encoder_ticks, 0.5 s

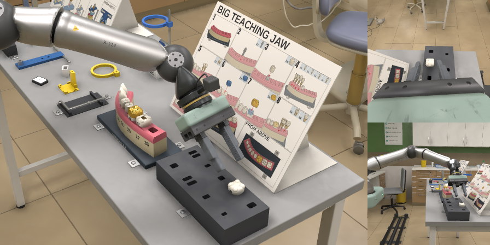R joints -30 69 -68 79 22 44 -115, 678 -215 113, 10 -72 -69, -99 -13 -1, 43. Torso joints 535. Camera 112 -910 809, 46 69 -56, 83 -55 0
1705,2834,1270,2947,2297,2554,740,43,535

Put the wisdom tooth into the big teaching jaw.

1753,2869,1269,2860,2298,2653,801,43,535
